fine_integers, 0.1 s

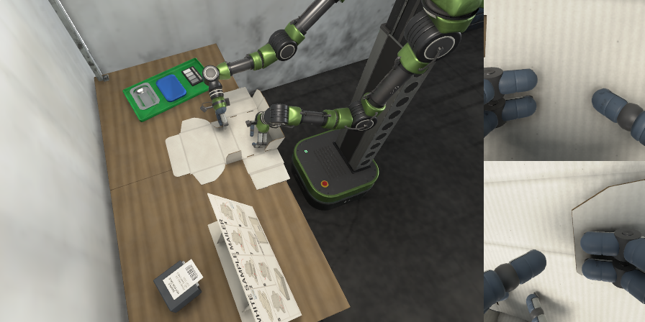R 700 -57 39, 1 37 -93, -2 -93 -37, 25, tips 0 -22 127, 12 20 129, -12 20 129. L 597 45 8, 41 5 -91, -2 -100 -7, 40, tips 0 29 129, 12 -28 131, -12 -28 131. Base. Camera 857 774 1114, -13 -50 -86, -94 34 -5
69963,-5674,3947,-27643,282,-52,2507,0,-2207,12747,1151,2004,12935,-1152,2015,12931,59732,4524,767,-30085,519,-6506,4030,0,2936,12924,1151,-2780,13077,-1152,-2829,13053,0,0,0

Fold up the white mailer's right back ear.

70080,-6145,4257,-27771,289,-19,2580,0,-2307,12847,1151,2104,13035,-1152,2115,13031,59688,4409,-554,-29905,557,-6314,5767,0,4542,13507,1152,-2796,13044,-1152,-3055,13257,0,-2,0
